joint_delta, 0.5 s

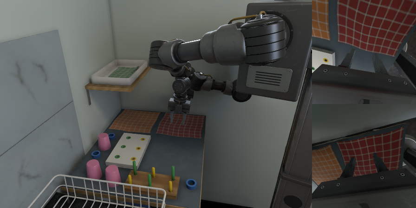R joints 15 6 -22 97 34 -105 60, 502 -217 924, 12 0 -99, -95 -30 -11, 52. L joints 77 -12 -119 76 -64 -11 109, 448 -42 923, 9 4 -100, -95 -31 -9, 52. Torso joints 931. Base. Camera -3 888 1531, 48 -76 -44, -86 -52 -3

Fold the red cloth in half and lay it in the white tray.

R496476519390490555481500 L415495503379538516393500 B500500500
